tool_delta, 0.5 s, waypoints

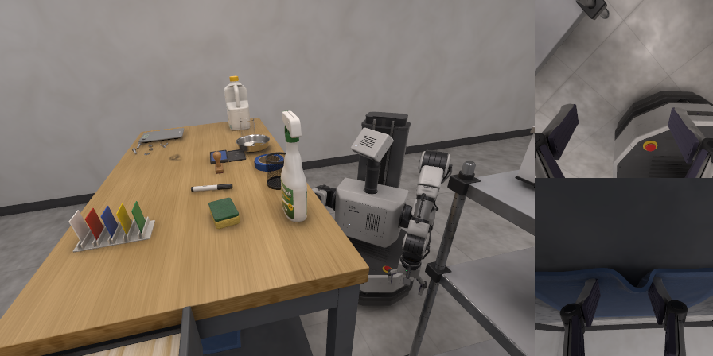R -215 1100 803, -57 82 -5, 8 0 -100, 55. L 479 899 751, 0 100 0, -83 0 55, 96. Camera 1339, -3 45 89, 100 7 0

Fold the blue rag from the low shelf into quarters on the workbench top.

R501499501500501500474 L500500500
